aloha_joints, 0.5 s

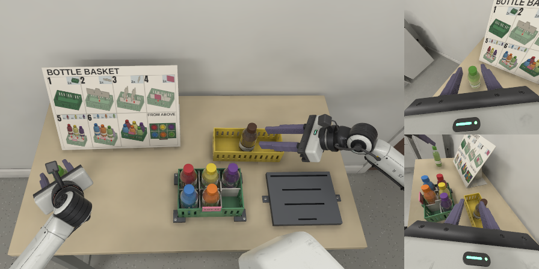R joints 87 62 -75 105 -73 48 -18, 556 -145 1007, 45 69 -57, 84 -55 0, 46. L joints 90 79 -83 119 -137 79 74, 545 471 980, 69 41 -60, 52 -86 1, 56. Torso joints 274. Base. Camera 112 141 1812, 51 -10 -85, -15 -99 3
[1.572, 1.384, -1.447, 2.081, -2.392, 1.377, 1.288, 0.44, 1.511, 1.089, -1.316, 1.836, -1.275, 0.845, -0.320, 0.36, 0.274, 0.000, 0.000, 0.000]

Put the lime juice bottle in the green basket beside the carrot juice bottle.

[1.518, 1.359, -1.472, 2.020, -2.444, 1.307, 1.311, 0.44, 1.511, 1.089, -1.316, 1.836, -1.275, 0.846, -0.320, 0.36, 0.274, 0.000, 0.000, 0.000]
